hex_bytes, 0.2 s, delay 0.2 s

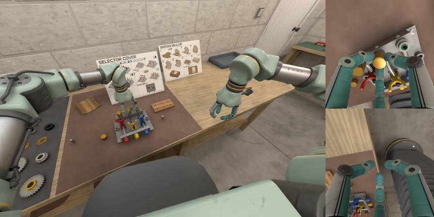R 262 387 330, 0 100 0, -27 0 -96, 24, tips 0 -20 147, 17 10 147, -17 10 147. L -209 479 448, -1 100 0, 90 1 44, 22, tips 0 19 146, 17 -10 146, -16 -9 146. Base. Head -12 46. Camera 1378, 0 72 69, 100 0 0

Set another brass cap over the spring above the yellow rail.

800800800800800800D468008008008008008008008008008008008008027FED5AF23800800800800800800800800800800800800800800
